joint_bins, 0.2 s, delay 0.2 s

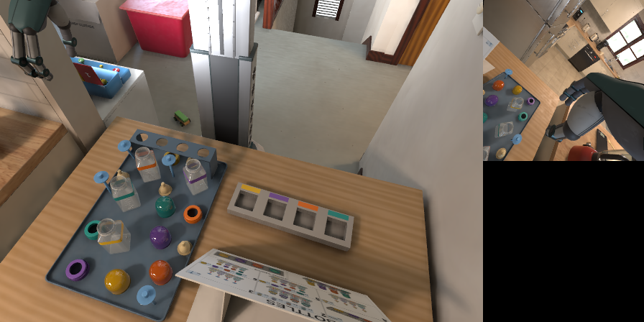R joints 12 27 113 3 -7, 608 -107 492, -1 -8 -100, 99 -11 0, 55, tips 15 12 125, 21 82 125, 4 82 125. Torso joints 980. Base. Camera 983 313 812, -59 -12 -80, -23 97 2

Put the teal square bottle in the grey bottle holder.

128 126 129 128 128 147 128 128 128 128 128 128 128 128 128 114 128 128 128
